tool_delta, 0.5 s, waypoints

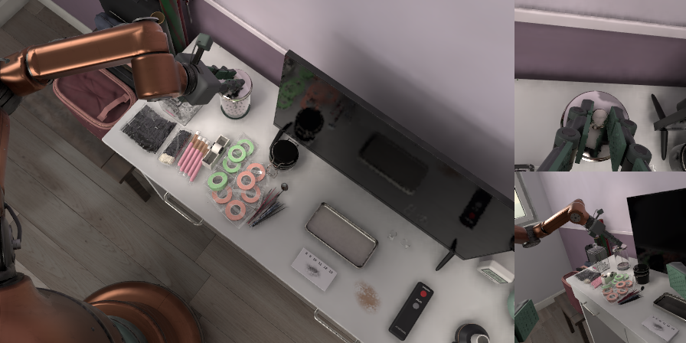R 148 762 -193, -34 15 93, 94 -2 35, 138. L -28 944 498, 49 77 41, 64 0 -77, 19. Camera 1101, 3 96 28, 100 -3 0

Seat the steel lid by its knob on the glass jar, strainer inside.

R500500500 L500500500500500500529
